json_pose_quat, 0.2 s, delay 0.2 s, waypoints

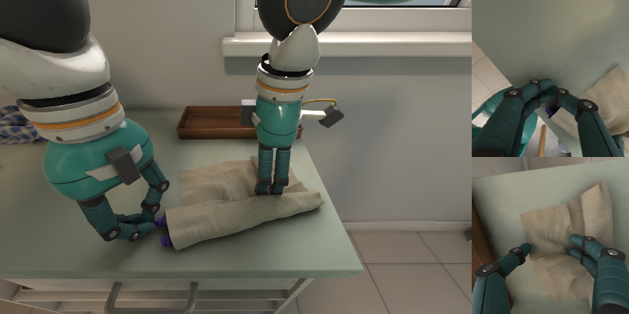R 414 -53 821, 10 0 -100, -99 2 -10, 59, tips 0 -39 146, 12 38 147, -12 38 147. L 318 128 821, -4 1 -100, 82 -57 -4, 0, tips 0 4 145, 12 -4 146, -12 -5 146. Base. Head 0 42. Camera 192 0 1050, 74 0 -67, 0 -100 0
{"right": {"position": [0.414, -0.053, 0.821], "rotation": [0.036, -0.701, 0.712, -0.034], "gripper": 0.059, "thumb": [0.000, -0.039, 0.146], "index": [0.012, 0.038, 0.147], "middle": [-0.012, 0.038, 0.147]}, "left": {"position": [0.318, 0.128, 0.821], "rotation": [0.012, -0.885, -0.464, 0.018], "gripper": 0.000, "thumb": [0.000, 0.004, 0.145], "index": [0.012, -0.004, 0.146], "middle": [-0.012, -0.005, 0.146]}, "base": [0.000, 0.000, 0.000], "head": [-0.002, 0.733]}

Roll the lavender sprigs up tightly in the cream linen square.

{"right": {"position": [0.414, -0.052, 0.826], "rotation": [0.027, -0.701, 0.712, -0.025], "gripper": 0.060, "thumb": [0.000, -0.038, 0.145], "index": [0.012, 0.039, 0.147], "middle": [-0.012, 0.037, 0.147]}, "left": {"position": [0.317, 0.133, 0.824], "rotation": [0.013, -0.885, -0.466, 0.017], "thumb": [0.000, -0.009, 0.138], "index": [0.012, 0.006, 0.141], "middle": [-0.012, 0.006, 0.141]}}
